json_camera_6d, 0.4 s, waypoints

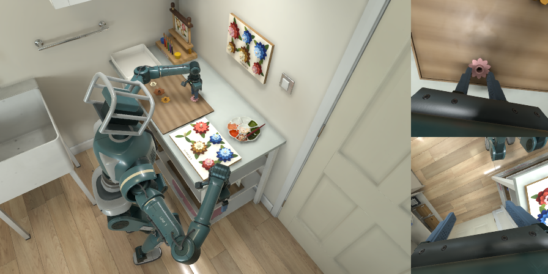R 52 262 1265, -2 62 79, -40 -73 56, 110. L -69 -269 1855, -3 62 78, -45 -70 55, 34. Base. Camera 1335, 2 -62 -78
{"right": {"position": [0.052, 0.262, 1.265], "rotation": [-0.917, 0.300, -0.264, -0.399, -0.727, 0.558], "gripper": 0.110}, "left": {"position": [-0.069, -0.269, 1.855], "rotation": [-0.890, 0.341, -0.302, -0.455, -0.704, 0.546], "gripper": 0.034}, "base": [0.000, 0.000, 0.000]}

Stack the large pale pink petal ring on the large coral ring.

{"right": {"position": [0.052, 0.262, 1.265], "rotation": [-0.917, 0.300, -0.264, -0.399, -0.727, 0.558], "gripper": 0.110}, "left": {"position": [-0.069, -0.255, 1.874], "rotation": [-0.891, 0.341, -0.301, -0.454, -0.704, 0.545], "gripper": 0.034}, "base": [0.000, 0.000, 0.000]}
